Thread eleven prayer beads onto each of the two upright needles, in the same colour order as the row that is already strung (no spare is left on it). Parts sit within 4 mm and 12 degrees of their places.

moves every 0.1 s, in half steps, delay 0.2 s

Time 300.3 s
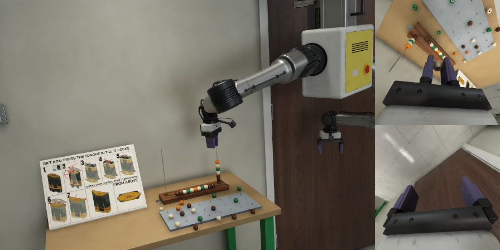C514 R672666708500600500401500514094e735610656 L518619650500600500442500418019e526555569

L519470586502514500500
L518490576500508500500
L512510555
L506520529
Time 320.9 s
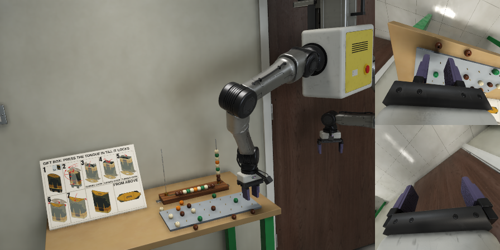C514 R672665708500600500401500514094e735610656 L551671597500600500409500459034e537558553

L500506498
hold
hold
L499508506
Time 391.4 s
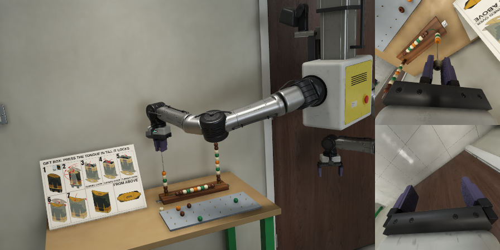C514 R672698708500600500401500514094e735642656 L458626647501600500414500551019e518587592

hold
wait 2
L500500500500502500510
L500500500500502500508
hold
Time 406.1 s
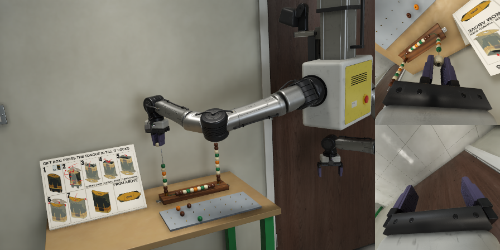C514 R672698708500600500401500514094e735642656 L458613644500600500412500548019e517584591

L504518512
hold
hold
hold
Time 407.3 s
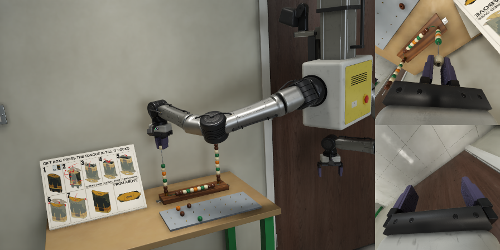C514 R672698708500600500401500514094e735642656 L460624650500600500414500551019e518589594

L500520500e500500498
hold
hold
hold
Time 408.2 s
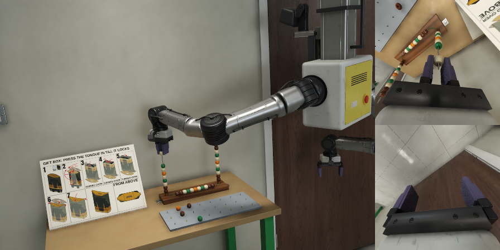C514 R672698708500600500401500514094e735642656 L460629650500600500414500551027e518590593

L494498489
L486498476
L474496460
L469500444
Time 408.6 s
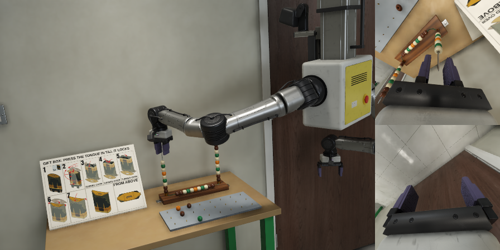C514 R672698708500600500401500514094e735642656 L458628646500600500414500551034e518589592

L486518431
L510542422
L531558423
L539562425
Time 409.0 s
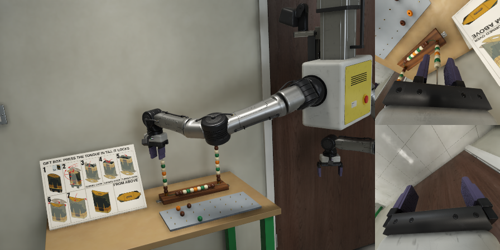C514 R672698708500600500401500514094e735642656 L456632634500600500414500551033e520589584

L542564431
L544564433
L545566435
L545566435
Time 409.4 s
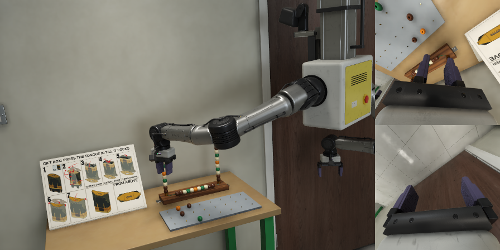C514 R672698708500600500401500514094e735642656 L465646619500600500414500551033e527587567

L541570437
L540570441
L533566452
L525560462
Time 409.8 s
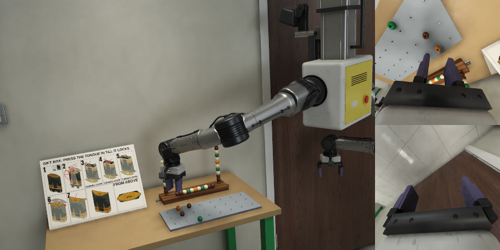C514 R672698708500600500401500514094e735642656 L474660606500600500414500551033e532582558

L515548478
L508534489
L503518495
hold
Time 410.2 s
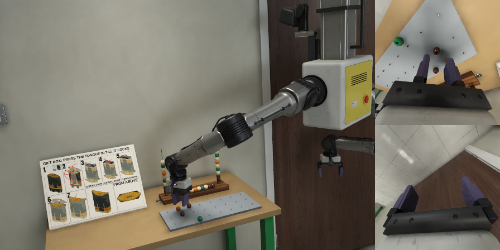C514 R672698708500600500401500514094e735642656 L478671600500600500414500551033e533583556

hold
hold
L500510500
L500522500
L500536500
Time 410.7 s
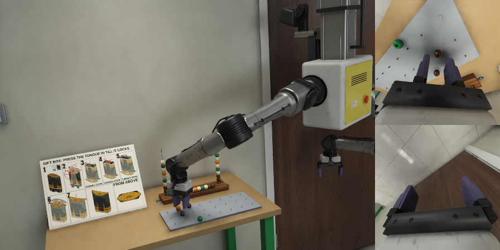C514 R672698708500600500401500514094e735642656 L478673600500600500414500551033e533584556

L498542500500500500482
L500538500
L500528500
L500514500
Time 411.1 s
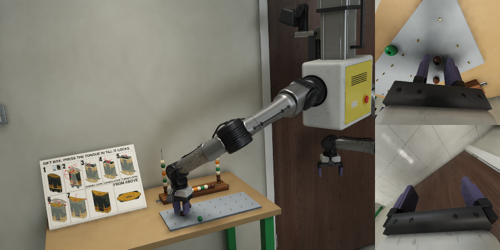C514 R672698708500600500401500514094e735642656 L478680600501600500414500551028e533590559

hold
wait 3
L500500500
L500488500
L498470500
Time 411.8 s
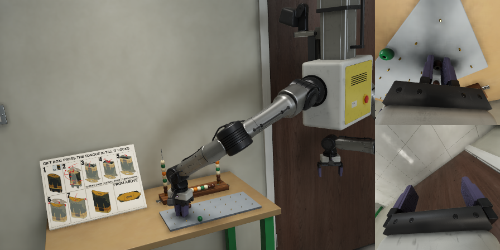C514 R672698708500600500401500514094e735642656 L478682600500600500414500551019e533591559

L496446503
L495426509
L490414526
L484408541
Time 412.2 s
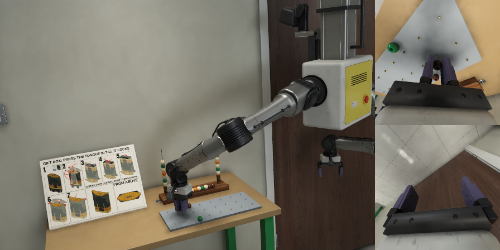C514 R672698708500600500401500514094e735642656 L477671601500600500414500551019e533584557

L480408552
L478408554
L478408556e485500522
L478408556e484500527
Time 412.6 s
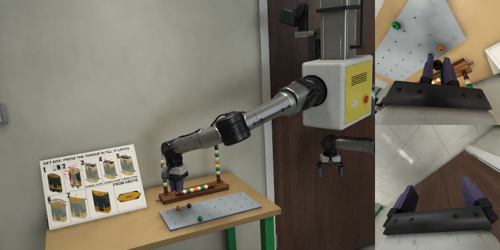C514 R672698708500600500401500514094e735642656 L473652610500600500414500551019e531581558

L478410558
L478412558
L477414560
L475416562
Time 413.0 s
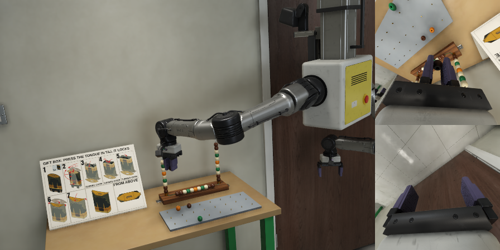C514 R672698708500600500401500514094e735642656 L468633622500600500414500551019e527583565

L474420569
L472430571
L471456575
L472484571
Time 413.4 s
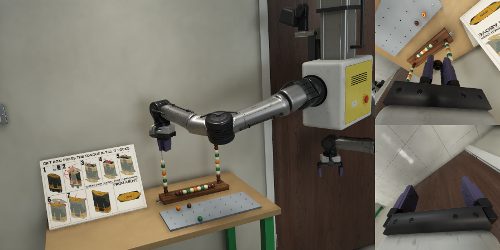C514 R672698708500600500401500514094e735642656 L462614638501600500414500551019e520585580

L482510551
L490522528
L495518509
hold
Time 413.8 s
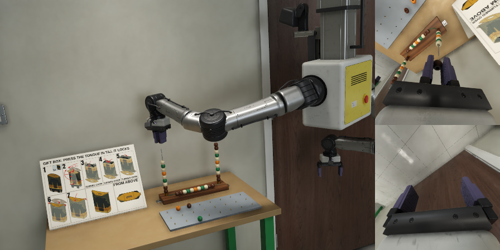C514 R672698708500600500401500514094e735642656 L458615647501600500414501551019e517586593

hold
hold
L502512500
L502522500
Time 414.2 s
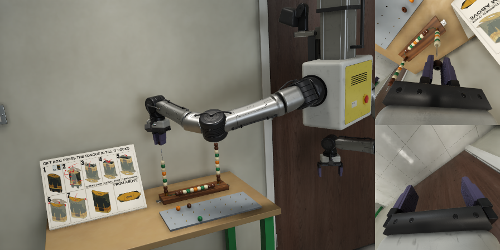C514 R672698708500600500401500514094e735642656 L458616648500600500414500551019e517586594

L502526500
L500524500
L500526500
L500528500
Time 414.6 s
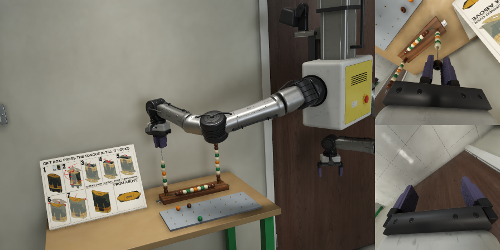C514 R672698708500600500401500514094e735642656 L458622648500600500414500551019e518588593

L500532500
L500530500
L500518500
L500506500
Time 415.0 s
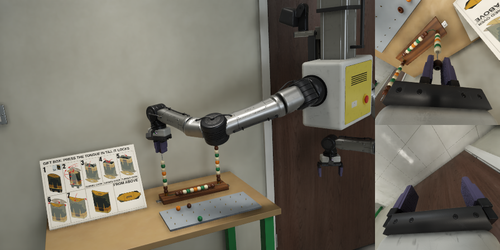C514 R672698708500600500401500514094e735642656 L458627648500600500414500551019e518591593

hold
hold
L500500500500500500510
L500500500500500500508
hold
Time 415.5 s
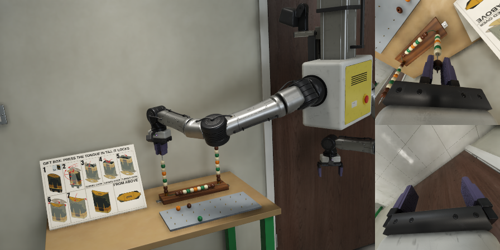C514 R672698708500600500401500514094e735642656 L458628648500600500414500551019e518591593

hold
L497500494500500500507
L489498483
L478498465
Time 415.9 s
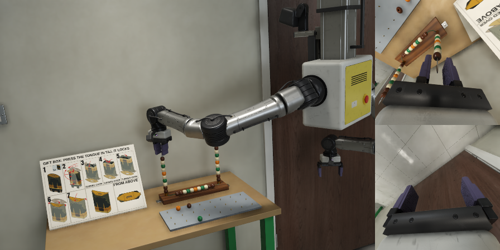C514 R672698708500600500401500514094e735642656 L458628647500600500414500551027e518591593

L468496448
L486502437
L524516434e519492422
L559530434e529486396
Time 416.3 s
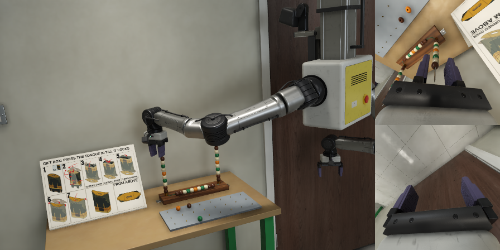C514 R672698708500600500401500514094e735642656 L454628638501600500414500551034e519589589

L576536442
L582540451
L581548457
L573562461
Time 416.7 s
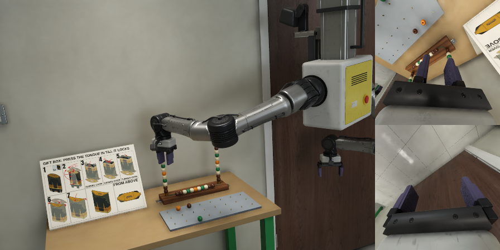C514 R672698708500600500401500514094e735642656 L468635625500600500414500551034e526585568

L562576466
L549588476
L536594484
L525592488
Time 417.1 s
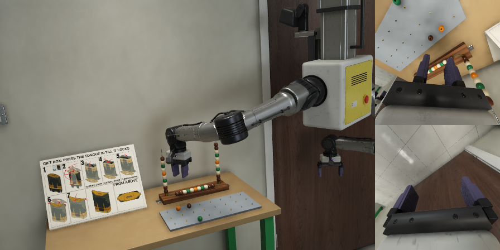C514 R672698707500600500401500514094e735642656 L481650618500600500414500551034e531581558

L513584492
L507568495
L502548500
L500528500
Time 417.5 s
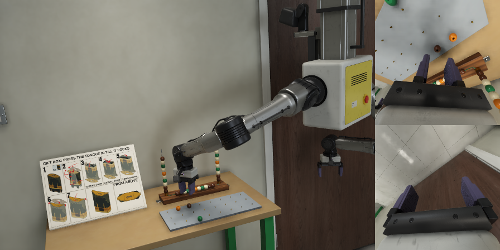C514 R672698708500600500401500514094e735642656 L485669617501600500414500551034e532587559

L500512500
hold
hold
L500508500
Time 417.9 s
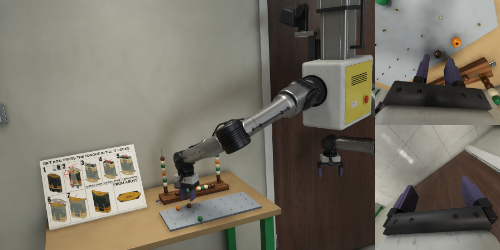C514 R672698708500600500401500514094e735642656 L485672617500600500414500551034e532589560

L500520500
L500534502
L500542502500500500482
L500538502
L500526500
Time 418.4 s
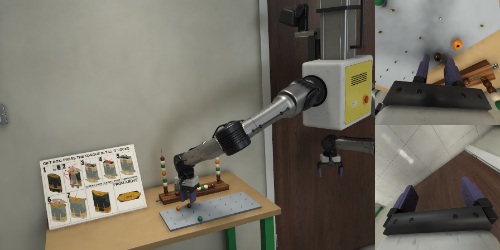C514 R672698708500600500401500514094e735642656 L485678617501600500414501551034e532593562

L500514500
hold
hold
hold
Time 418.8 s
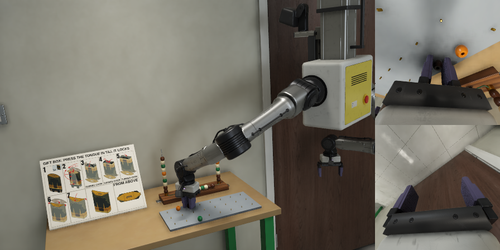C514 R672698708500600500401500514094e735642656 L485682617500600500414500551019e532596563

L498500500500500500496
L498498500
L500486500
L500470500
L498450502
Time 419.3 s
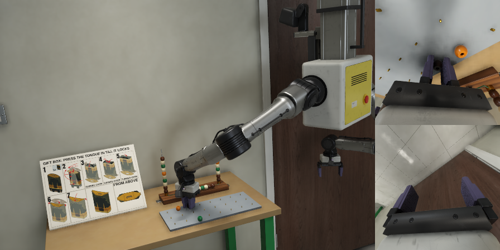C514 R672698708500600500401500514094e735642656 L485681617500600500414500551019e532595563

L497434505
L488418512
L479408523
L474404530
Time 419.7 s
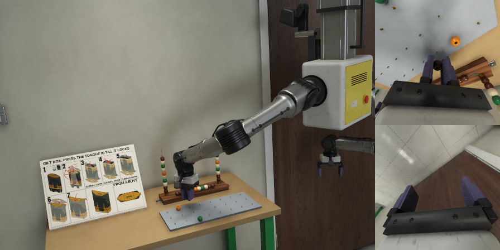C514 R672698708500600500401500514094e735642656 L484668618500600500414500551019e531588560

L475406532
L473408532
L473408532
L471406535e482494529
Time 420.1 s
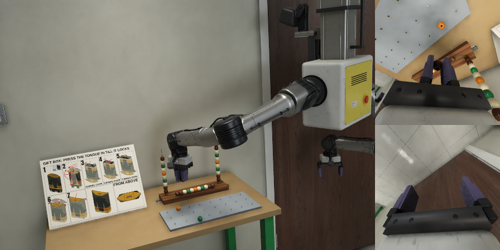C514 R672698708500600500401500514094e735642656 L478645625500600500414500551019e529585562

L471406535
L469410537
L466414540
L461420546
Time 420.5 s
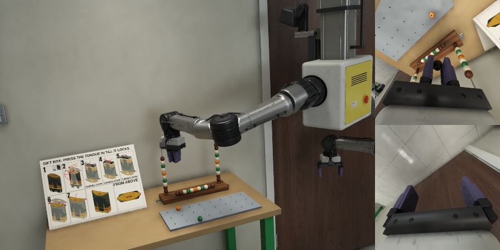C514 R672698708500600500401500514094e735642656 L472627632500600500414500551019e525585570

L457430553
L454458556
L456488553
L469512537
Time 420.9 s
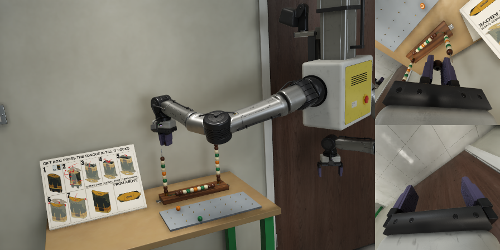C514 R672698708500600500401500514094e735642656 L462613644501600500414501551019e519585586

L483522521
L493518505
hold
hold
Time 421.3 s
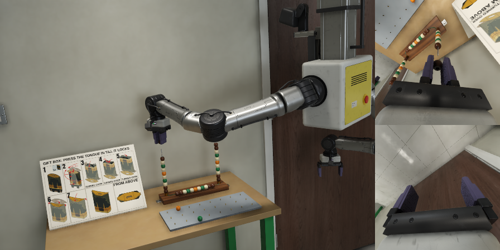C514 R672698708500600500401500514094e735642656 L458616648501600500414501551019e517587594

hold
L500512500
L498524500
L500528500
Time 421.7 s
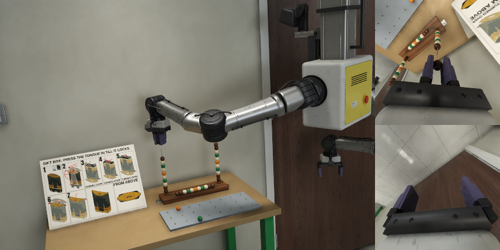C514 R672698708500600500401500514094e735642656 L458617647500600500414500551019e517587593

L500526500
L500526500
L500528500
L500532500
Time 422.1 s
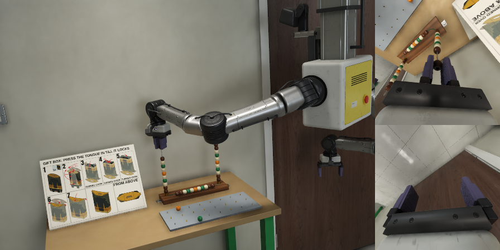C514 R672698708500600500401500514094e735642656 L458623647500600500414500551019e518589593

L500530500
L500518500
hold
hold
